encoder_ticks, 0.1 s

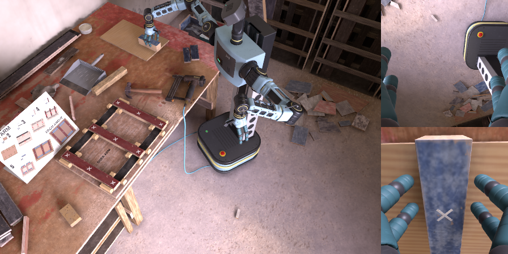R joints 47 102 -66 81 102 -73 -47, 317 -640 870, 0 0 -100, 90 44 0, 65, tips 19 -41 131, 19 40 131, -19 40 131, -19 -40 131. L joints -59 79 86 123 101 -116 115, 310 421 1043, 0 0 -100, 0 -100 0, 112, tips 19 66 131, 19 -66 131, -19 -66 131, -19 66 131. Torso joints 653. Base. Camera 960 1142 2382, -28 -52 -81, -88 48 -1
2582,3214,1296,2973,3204,1215,1511,65,19,-41,131,19,40,131,-19,40,131,-19,-40,131,1376,2948,3032,3448,3192,733,3354,112,19,66,131,19,-66,131,-19,-66,131,-19,66,131,653,0,0,2048

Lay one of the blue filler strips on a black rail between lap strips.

2581,3214,1295,2974,3203,1216,1511,51,19,-32,131,19,31,131,-19,31,131,-19,-31,131,1376,2948,3032,3448,3192,733,3354,112,19,66,131,19,-66,131,-19,-66,131,-19,66,131,653,0,0,2048
